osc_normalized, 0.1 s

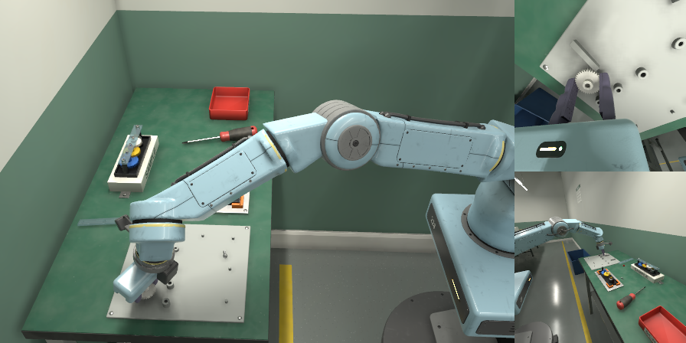R 775 179 25, 22 -13 -97, -50 -87 0, 33. Base. Camera 555 698 741, 3 -76 -65, -100 -4 0

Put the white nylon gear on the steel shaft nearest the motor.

[-0.003, -0.003, 0.037, 0.000, 0.000, 0.000, 0.99, 0.000, 0.000, 0.000]
